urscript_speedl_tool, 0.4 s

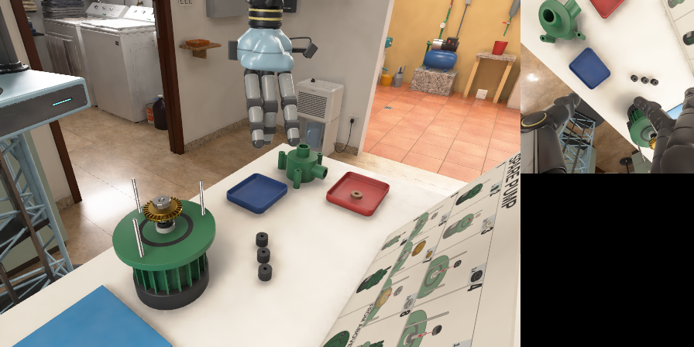R 9 242 618, -1 100 -2, 20 -2 -98, 95, tips 0 -60 176, 30 125 157, 0 58 178, -30 124 158. Base. Camera 467, 2 51 86, 100 -3 0

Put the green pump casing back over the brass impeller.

speedl(in_tool([0.195, -0.158, 0.060, -0.02, 0.03, -1.74]), a=5)
rq_move(95)
set_thumb([0.000, 0.000, 0.000])
set_index([0.000, 0.000, 0.000])
set_middle([0.000, 0.000, 0.000])
set_ring([0.000, 0.000, 0.000])
set_base([0.000, 0.000, 0.000])
